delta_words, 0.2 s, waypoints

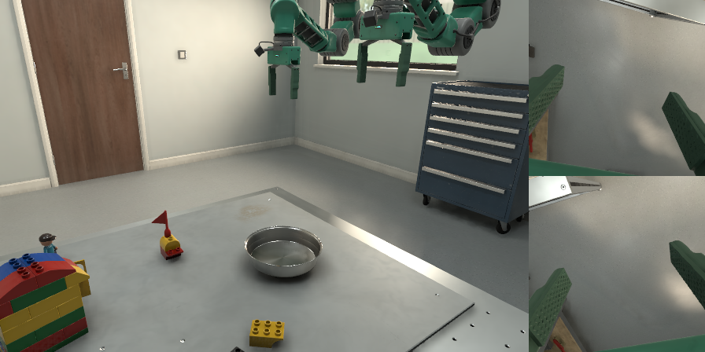R 59 133 1160, 0 100 0, -56 0 83, 104. L 272 68 870, 0 100 0, -56 0 83, 104. Base. Camera 399, 0 34 94, 100 0 0

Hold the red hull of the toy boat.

R left 1 near 1 tipaway 0 L left 1 up 1 near 1 B512511465
